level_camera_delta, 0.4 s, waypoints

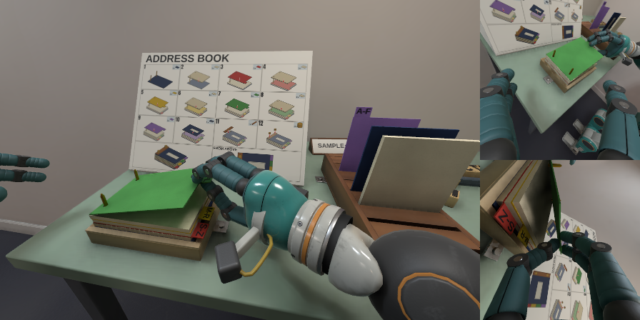R -48 148 229, -73 8 67, -13 -99 -3, 0, tips 0 -8 145, 12 7 147, -12 8 147. L -284 126 198, 79 43 44, 57 -26 -77, 126, tips 0 75 145, 12 -74 147, -12 -74 147. Base. Head 6 27. Camera 232, 0 45 89, 100 0 0

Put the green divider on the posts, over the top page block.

R500509500478504476513t500492500i500507500m500507500 B500500500
